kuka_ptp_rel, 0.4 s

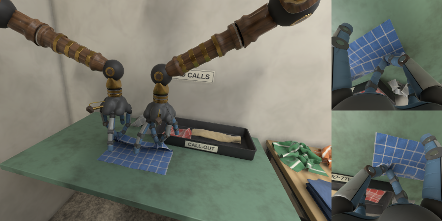R joints 22 87 -124 107 75 -59 31, 554 -26 103, 0 0 -100, 52 86 0, 0, tips 0 -9 180, 115 0 177, 1 10 181, -116 0 177. L joints 45 81 -121 114 67 -66 4, 548 170 103, 1 0 -100, -29 96 0, 0, tips 0 9 179, 116 0 177, 0 -11 179, -116 0 177. Torso joints 479. Base. Camera -42 -196 485, 90 22 -36, 26 -96 6

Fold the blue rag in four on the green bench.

R: PTP_REL {A1 -0.99, A2 -1.06, A3 -3.03, A4 2.21, A5 -3.98, A6 1.62, A7 -1.52}
R: GRIP(0.2)
L: PTP_REL {A1 0.29, A2 -1.50, A3 -3.24, A4 1.86, A5 -3.77, A6 0.70, A7 -0.01}
L: GRIP(0.0)
SET_torso({t1 -1.3})
